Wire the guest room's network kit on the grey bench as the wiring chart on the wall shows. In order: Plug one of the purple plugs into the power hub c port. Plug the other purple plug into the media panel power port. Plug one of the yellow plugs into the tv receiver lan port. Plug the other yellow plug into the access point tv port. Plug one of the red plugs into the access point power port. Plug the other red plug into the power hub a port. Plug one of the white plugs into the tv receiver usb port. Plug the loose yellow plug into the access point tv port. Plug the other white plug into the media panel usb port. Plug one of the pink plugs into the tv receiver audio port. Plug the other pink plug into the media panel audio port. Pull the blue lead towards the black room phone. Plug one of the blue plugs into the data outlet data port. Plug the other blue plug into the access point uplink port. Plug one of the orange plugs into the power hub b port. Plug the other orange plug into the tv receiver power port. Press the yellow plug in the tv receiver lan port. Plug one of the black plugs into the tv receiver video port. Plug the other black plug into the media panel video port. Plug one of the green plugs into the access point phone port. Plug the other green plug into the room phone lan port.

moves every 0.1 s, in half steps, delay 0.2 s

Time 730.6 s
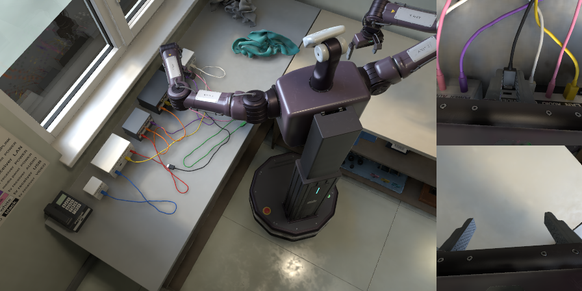C564 R635834514500600500402500480110e684743461 L424880514499600501450500413019e441792444

L491498505500500502500
L489498502
L491498503502500502500
L491498505
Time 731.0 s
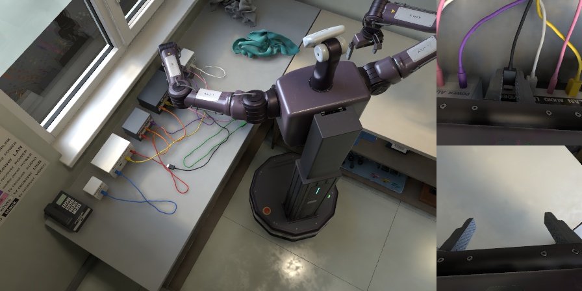C564 R635834514500600500402500480110e684743461 L421880516498600501450500414019e442792447

L489500506502500502500
L487500508503500505500
L485500508
L480500509503498505500
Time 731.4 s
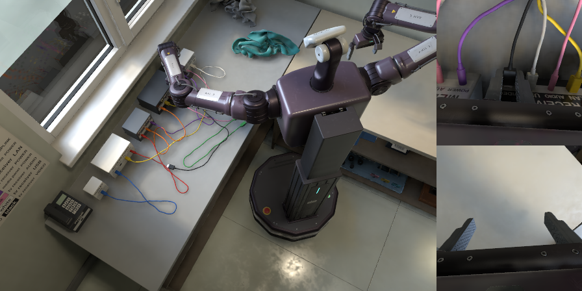C564 R636834514500600500402500480110e684743461 L420880516498600501449500414019e442792448

L485500508
L496500501502500500500
L500498500
L505498497500500498500
